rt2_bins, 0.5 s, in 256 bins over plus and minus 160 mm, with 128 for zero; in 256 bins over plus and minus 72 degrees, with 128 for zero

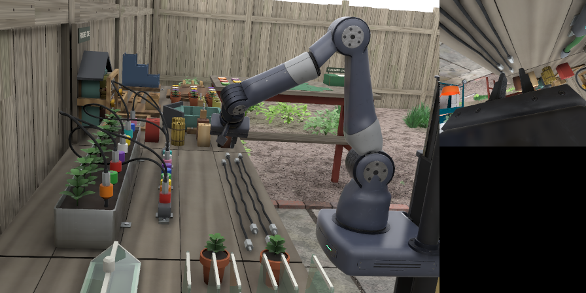R 446 -187 90, -1 -68 -74, 100 -6 4, 29. Base. Camera 626 1259 472, -11 -96 -26, -99 9 7

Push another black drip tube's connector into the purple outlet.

0 124 120 107 124 131 131 187 128 128 128
